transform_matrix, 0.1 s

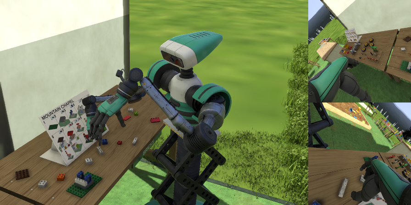R 422 -249 883, -1 -2 -100, 14 99 -2, 46, tips 13 5 124, 15 89 124, 6 43 74, -10 40 67, -21 39 60. L 543 230 1239, 0 0 -100, -100 0 0, 96, tips 15 12 123, 21 -106 124, 4 -106 125, -13 -107 122, -28 -104 102. Base. Camera 889 1122 1798, -47 -77 -43, -86 50 3
right matrix: -0.990 0.143 -0.011 0.422 0.143 0.990 -0.016 -0.249 0.009 -0.017 -1.000 0.883; gripper: 0.046; thumb: 0.013 0.005 0.124; index: 0.015 0.089 0.124; middle: 0.006 0.043 0.074; ring: -0.010 0.040 0.067; little: -0.021 0.039 0.060
left matrix: 0.000 -1.000 0.001 0.543 -1.000 0.000 -0.004 0.230 0.004 -0.001 -1.000 1.239; gripper: 0.096; thumb: 0.015 0.012 0.123; index: 0.021 -0.106 0.124; middle: 0.004 -0.106 0.125; ring: -0.013 -0.107 0.122; little: -0.028 -0.104 0.102
base: 0.000 0.000 0.000

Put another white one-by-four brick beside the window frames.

right matrix: -1.000 0.020 0.004 0.410 0.020 1.000 0.000 -0.267 -0.004 0.000 -1.000 0.842; ring: -0.010 0.041 0.066; little: -0.021 0.039 0.059
left matrix: 0.000 -1.000 0.001 0.543 -1.000 0.000 -0.003 0.230 0.003 -0.001 -1.000 1.239
